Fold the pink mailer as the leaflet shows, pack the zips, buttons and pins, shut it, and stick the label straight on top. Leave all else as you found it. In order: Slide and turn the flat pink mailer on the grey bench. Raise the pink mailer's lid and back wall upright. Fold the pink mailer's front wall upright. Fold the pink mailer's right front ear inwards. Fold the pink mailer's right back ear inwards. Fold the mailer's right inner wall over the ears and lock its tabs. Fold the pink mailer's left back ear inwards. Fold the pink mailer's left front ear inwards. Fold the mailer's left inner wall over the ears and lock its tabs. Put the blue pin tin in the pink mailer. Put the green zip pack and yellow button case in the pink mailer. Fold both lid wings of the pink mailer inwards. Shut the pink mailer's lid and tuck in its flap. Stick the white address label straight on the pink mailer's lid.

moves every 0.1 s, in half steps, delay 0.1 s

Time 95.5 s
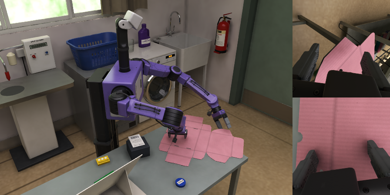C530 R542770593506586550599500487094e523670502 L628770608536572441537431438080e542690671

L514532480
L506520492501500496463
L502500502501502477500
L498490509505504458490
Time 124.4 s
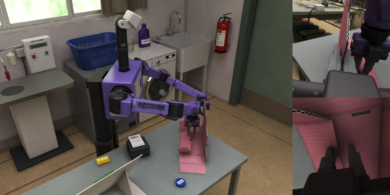C530 R565767591501600500599498487026e528675525 L586736607487503401401506513007e522704693

R487480497e501486487
R469464501
R452452505
R436458506 L497512495
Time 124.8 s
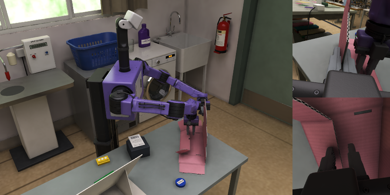C530 R562763591502600500599498486029e528673524 L587736606487504401401506513007e523704693

R430468508e501464485
R430482508e501474487
R433486503500500502495e498482484
R444466480
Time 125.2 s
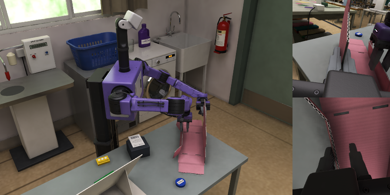C530 R552758593503600500599497487030e528666521 L587736606487504401401506513007e523704693

R458446460
R475450461
R488470474
hold
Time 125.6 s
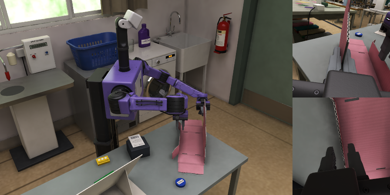C530 R545750588503600500599498487026e527659514 L586736606487504401401506513007e523704693

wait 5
R504502499
hold
hold
hold
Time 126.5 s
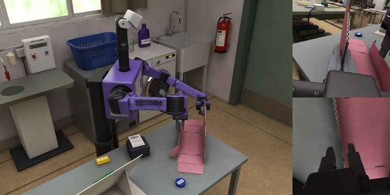C530 R545750587502600500599498487026e527659513 L587736606487504401401506513007e523704693

R487502450493518504511e490486474
R471502400485538505500e480472447
R460502357479554509500e469462425
R454502342476560510500e464462420
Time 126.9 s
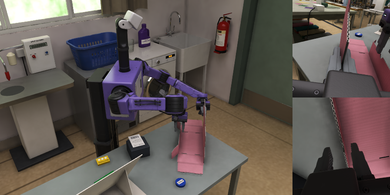C530 R542750579500600495597499476037e525657510 L587736606487503401401506513007e523704693

R452506341476562512500e457462417
R452510349476560510500e457472426
R456526368479550509500
R461544392483538508500
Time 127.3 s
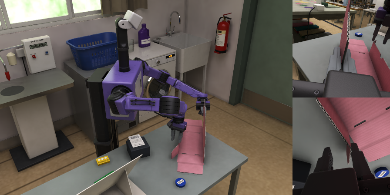C530 R535751554492598484584498446037e519652497 L586736606487504401401506513007e523704693

R470566423489524507500
R480576449493514504476e498540484
R488562472
hold
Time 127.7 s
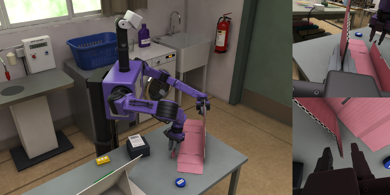C530 R530761542486597480576497435022e516654491 L586736606487504401401506513007e523704693

hold
R502504498500500500488
R502502500
hold
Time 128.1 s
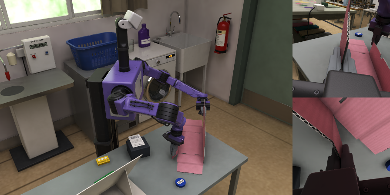C530 R529764541486597480575497434006e516657491 L586736606487504401401506513007e523704693

hold
R506500499500492500500
R522500489498456500500
R542500478498412500500e497504495
R563498478496378501500e496510493
R572498484496362501500e497514495
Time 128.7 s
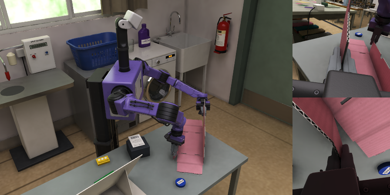C530 R531764540490597477586497450006e516657491 L586736606487504401401506513007e523704693

R577498497494358499500e499510496
R576498510494356499500e496512493
R571498525494354499500e500510498
R566500536494354499500e500508498
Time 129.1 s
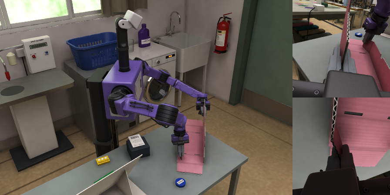C530 R543763538509596475597497524006e516659490 L586736606487503401401506513007e523704693

R556500549494354499500e500508498
R546500559494354499500e500508498
R531500567494354499500e500510500
R518500572496354501500e500502500
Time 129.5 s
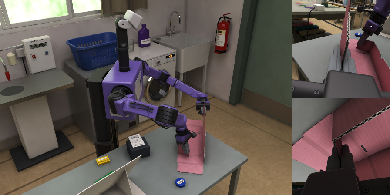C530 R552763545525596487550499587006e516660489 L586736606487503401401506513007e523704693

R502502573496354509500e507498511
R488502572492354518500e516488525
R474502567483354526500e526490543
R465500561478360530500e534494558
